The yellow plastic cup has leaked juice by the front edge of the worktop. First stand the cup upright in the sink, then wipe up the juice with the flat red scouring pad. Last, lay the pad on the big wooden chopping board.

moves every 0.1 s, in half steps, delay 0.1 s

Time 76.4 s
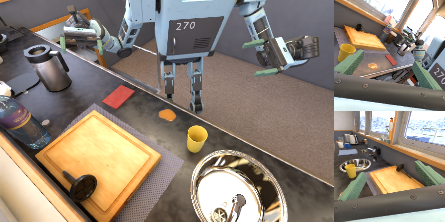C550 R425574387537507408412473462110e433625485 L573578381402508482480463591110e638618453

hold
R499498506 L496500495499498498500
R497496513 L491502489499496496500
R495492522 L481502480497490490500
R494490528 L468504467496484483500
R494490531 L457506458495480478500
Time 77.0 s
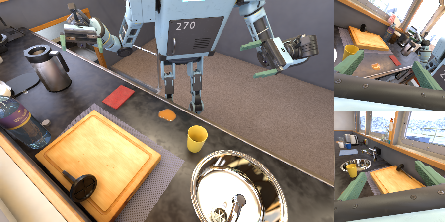C550 R424573391537507407411473462110e433625487 L570578378404513477473466590110e638617452

R494490534 L452508449497476474500
R494488534 L450506445497476471500
R494488534 L448506447497476471500
R493490532 L449508444500474472500
R494490531 L449508444501474470500
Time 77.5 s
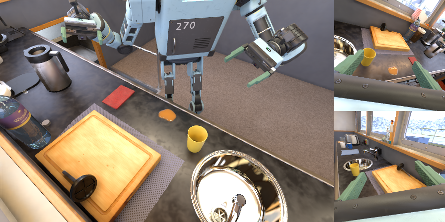C550 R423570400537507407411473462110e434624492 L556580364417534457448479583110e635611440

R494490528 L447506442504476471500e450466430
R496492524 L446506444506476469500
R497496515 L446506444507476471500
R499498506 L449508444510476471500
L451508447511478473500
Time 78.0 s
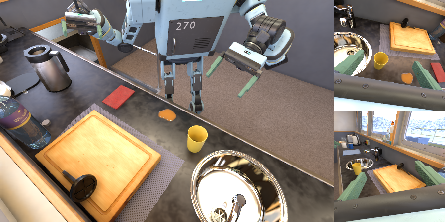C550 R422568406537507407411473462110e435622495 L542582349440556443427492568110e622601421

L453506453511482475500
L462504464510486481500
L475502476508490488500
L488500489503494495500
hold
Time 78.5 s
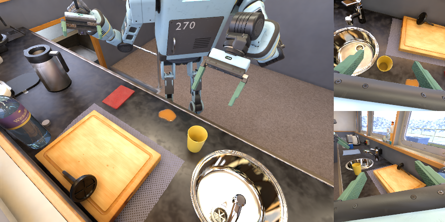C550 R422568405537507408411473462110e435622495 L532583339459570442418500557110e606588409

L500500500
hold
hold
R500506500 L502510499502500499500
R499518498501500502500e496498524 L500526497503500500500e509514492
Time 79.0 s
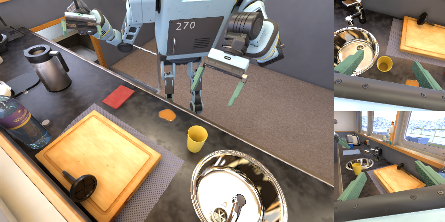C550 R422568406537507408412473462110e435622495 L531583339460570442418500557110e606588409

R499532498503500500500e492500540 L500542497e516528484
R500544500e497508541 L500552500503500500500e516542482
R500550500e508516535 L498546501e514542483
R500548500e507520528 L500546500e511544485
R500544500e505522522 L500542500e510542487
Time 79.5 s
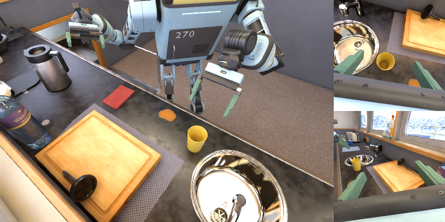C550 R422580405537508408412473462110e436624504 L532596339460572443418499557110e609596406

R501540502e503524516 L498538501e508540488
R501538502e503524513 L500536500e505540488
R501538502e503524513 L500536500e507538489
R498538501498500501500e502524512 L500534500e505536491
R498538501e505524512 L500536500e506538492
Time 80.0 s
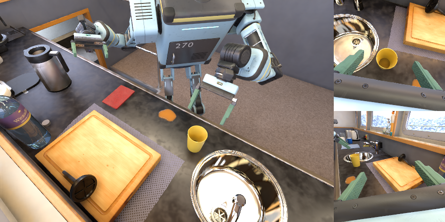C550 R422591405538508408412473462110e437630509 L531606339459571443418499557110e611607402

R500538500e505522512 L500534500497500500500e506536492
R500536500e503520513 L500534500e508534494
R500530500e500516513 L500528500e505528491
R500518500499500498500e497508513 L500516500e505516491
R500506500497500500500e498498510 L500502500e505502493
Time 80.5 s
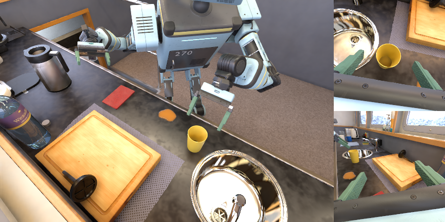C550 R422600405537508408411473462110e437636512 L531615339460571442418500557110e613616400

Re499496506
hold
hold
L496510495
L492520491
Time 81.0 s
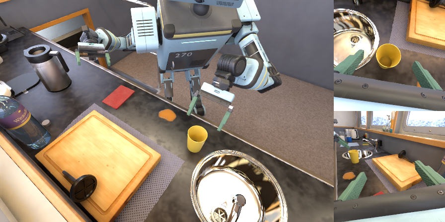C550 R422600405537506407412473462110e437636513 L531615339460571442418500557110e613617399

L488534482
R500500500 L482546476
L482552476
L485552479497500500500
L486552480
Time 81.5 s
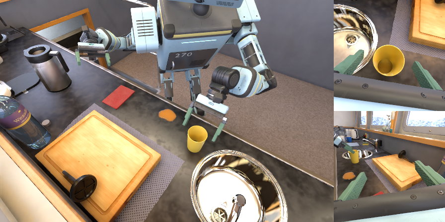C550 R422600405537506407411473462110e437636513 L527625333460571442418500557110e610620400

L489550483
L491538486
L494528492
L496514495
hold
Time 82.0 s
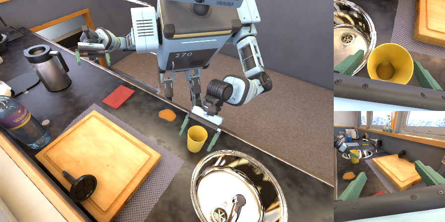C550 R422600406537507407411473462110e437636513 L525636330460570442418500557110e607625402

hold
L500500500500500500460
L500500500500500500460
L500500500500500500460
hold
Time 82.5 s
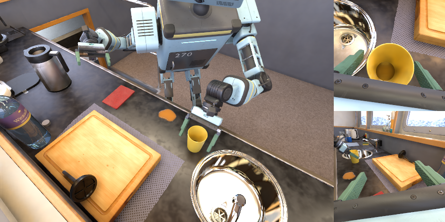C550 R422600406537506407411473462110e437636513 L525636330460570441418501557110e607625402

L500500500500500500460
hold
hold
hold
L500498500
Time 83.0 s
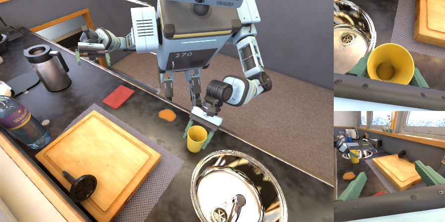C550 R422600406537506407411473462110e437636513 L525636330460570441418501557072e607625402

L500490500500500500495
L500480500
L500466500
L500454500
L500460500
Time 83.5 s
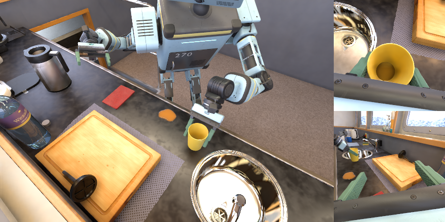C550 R422600405537506407411473462110e437636513 L525630330460570441418501557071e607623401

L500474500
L500488500
L500494500
hold
hold
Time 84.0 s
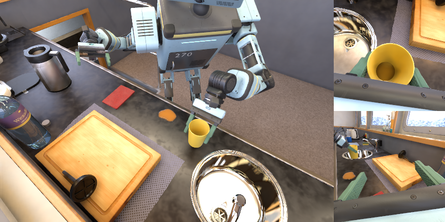C550 R422600405537506407411473462110e437636513 L525625330460570441418501557071e606619399

L508500491500496500500
L521500478500494500500
L538500458500490500500
L553502441500484500500
L562500428500480500500
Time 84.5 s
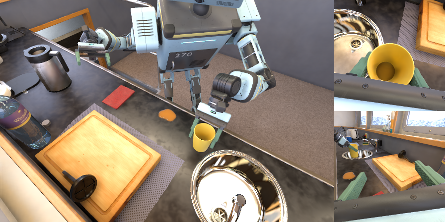C550 R422600406537506407411473462110e437636513 L530625323463570439415500552071e607618399

L569500420500478500500
L573498416500478500500
L575502418500478500500
L572512420497478500500
L565530425497480500500
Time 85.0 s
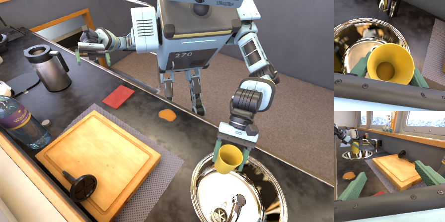C550 R422600406537507407411473462110e437636513 L549626301476571434406500534071e607612397

L551560442499484498500
L535584461499488498500
L519600479
L506606492
L500602500500500500500
